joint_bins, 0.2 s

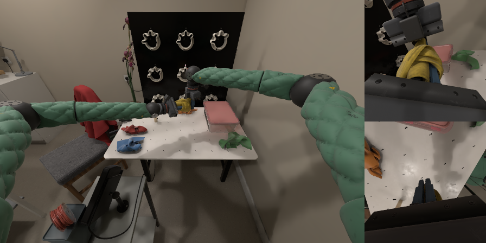R joints 95 24 -98 81 -85 85 119, 898 -32 201, 0 -1 -100, -89 -46 1, 4. L joints 87 43 -104 101 -117 -11 -9, 876 9 225, 45 -89 -9, -79 -36 -50, 9. Torso joints 644. Base. Head 2 36. Camera 154 5 637, 80 3 -60, 4 -100 0

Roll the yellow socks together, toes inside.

128 128 128 128 128 128 128 10 129 128 127 128 127 127 129 22 128 128 128 128 128 128
